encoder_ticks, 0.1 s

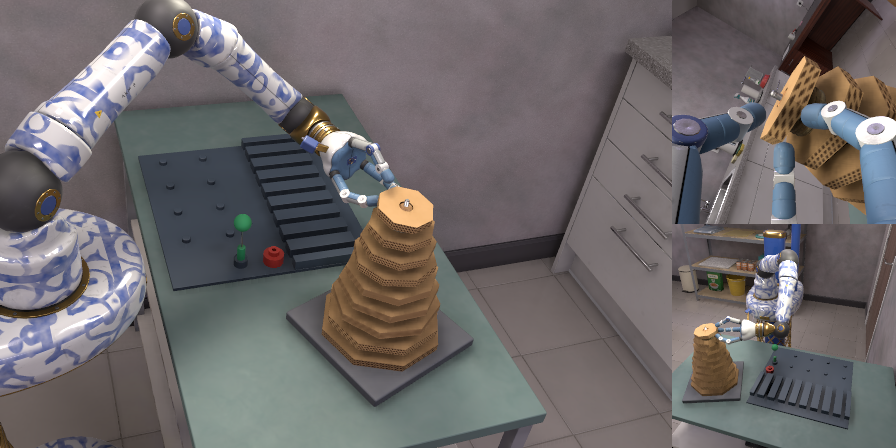R joints -39 61 -25 83 -67 81 -43, 620 -35 301, 25 -97 -1, 0 1 -100, 32, tips 0 -24 147, 20 12 146, -20 12 146. Torso joints 580. Base. Camera 43 -947 1091, 37 68 -63, 91 -39 11
1609,2740,1766,2987,1284,2968,1559,32,0,-24,147,20,12,146,-20,12,146,580,0,0,2048

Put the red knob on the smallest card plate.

1609,2738,1781,2954,1319,2993,1550,32,0,-25,147,21,12,146,-20,12,146,580,0,0,2048
